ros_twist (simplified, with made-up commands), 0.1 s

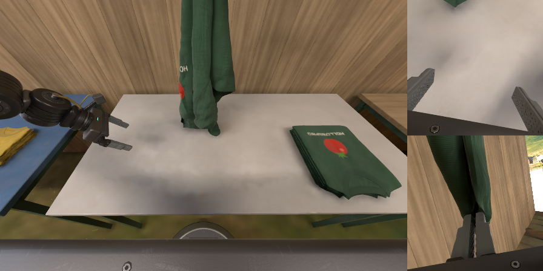R 600 -24 697, 56 81 -18, -82 57 0, 5. L 454 291 166, 24 -52 -82, -91 -42 0, 110. Base. Head 0 50. Camera 127 0 557, 64 0 -77, 0 -100 0

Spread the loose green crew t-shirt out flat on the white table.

right_twist: {linear: {x: 0.000, y: 0.000, z: 0.000}, angular: {x: 0.00, y: 0.00, z: 0.00}}
right_gripper: {position: 0.000}
left_twist: {linear: {x: 0.000, y: 0.000, z: 0.000}, angular: {x: 0.00, y: 0.00, z: 0.00}}
left_gripper: {position: 0.110}
cmd_vel: {linear: {x: 0.000, y: 0.000}, angular: {z: 0.00}}
head: {pan: 0.00, tilt: 0.00}
